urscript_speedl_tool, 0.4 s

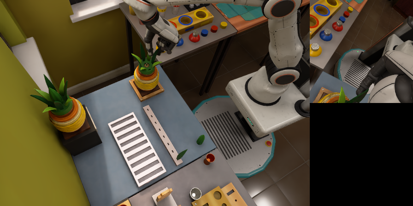R 30 741 649, -20 97 -14, 91 24 34, 6, tips 22 46 176, 22 83 178, 9 63 92, -14 60 82, -31 59 74. Base. Camera 982, 3 88 48, 100 -4 0

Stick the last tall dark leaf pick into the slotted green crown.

speedl(in_tool([-0.007, 0.018, -0.082, 0.00, 0.00, 0.00]), a=5)
rq_move(212)
set_thumb([-0.003, -0.010, 0.002])
set_index([0.000, 0.014, 0.000])
set_middle([0.000, 0.000, 0.015])
set_ring([0.000, -0.004, 0.019])
set_little([0.000, -0.004, 0.011])
set_base([0.000, 0.000, 0.000])
